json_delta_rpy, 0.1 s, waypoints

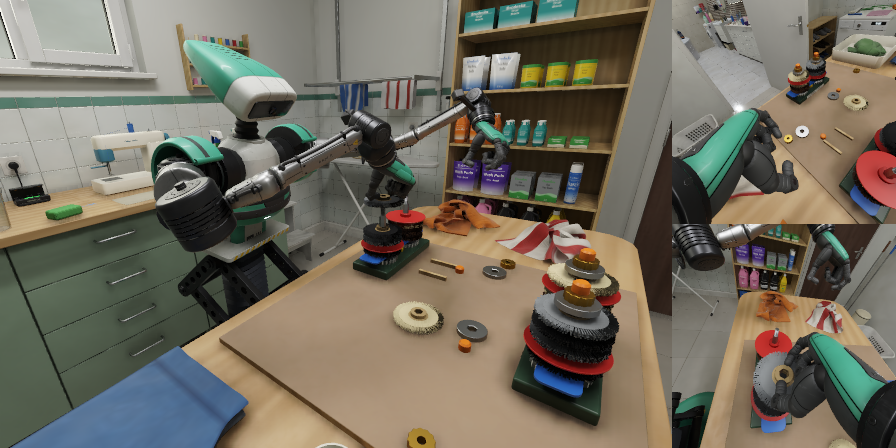R 465 2 193, -35 22 -91, 54 84 0, 14, tips 17 26 107, 17 66 108, 7 45 64, -10 42 57, -22 41 52. L 644 222 231, -23 -36 -91, -83 55 -1, 24, tips 16 -20 107, 16 -74 108, 6 -43 74, -10 -40 66, -21 -39 60. Base. Camera 734 -709 413, -46 82 -35, 88 48 -3

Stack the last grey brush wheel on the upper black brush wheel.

{"right": {"position": {"x": -0.6, "y": 0.0, "z": -21.1}, "rotation": {"roll": 0.1, "pitch": 0.3, "yaw": -0.2}, "grip": 0.00, "thumb": {"thumb_x": -0.8, "thumb_y": 3.0, "thumb_z": -2.1}, "index": {"index_x": 1.0, "index_y": -5.0, "index_z": -2.0}, "middle": {"middle_x": 0.0, "middle_y": 0.0, "middle_z": 0.3}, "ring": {"ring_x": 0.0, "ring_y": -0.5, "ring_z": 0.5}, "little": {"little_x": 0.3, "little_y": 0.4, "little_z": 0.0}}, "left": {"position": {"x": 0.1, "y": -0.1, "z": -0.3}, "rotation": {"roll": 0.3, "pitch": 0.5, "yaw": -0.2}, "grip": 0.25, "thumb": {"thumb_x": 0.5, "thumb_y": 0.3, "thumb_z": 0.0}, "index": {"index_x": -0.1, "index_y": 0.0, "index_z": -0.1}, "middle": {"middle_x": 0.0, "middle_y": -0.3, "middle_z": -0.9}, "ring": {"ring_x": 0.0, "ring_y": 0.0, "ring_z": 0.1}, "little": {"little_x": 0.2, "little_y": 0.0, "little_z": 0.1}}, "base": {"forward": 0.2, "left": 0.1, "turn_left": 0.0}}
